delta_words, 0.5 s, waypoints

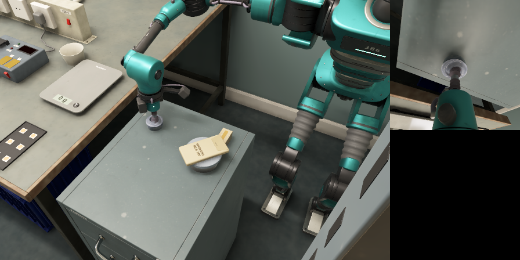R -126 676 653, 0 100 0, 28 0 -96, 0. Camera 700, -1 74 67, 100 1 0

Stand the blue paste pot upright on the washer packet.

R down 2 tipaway 0
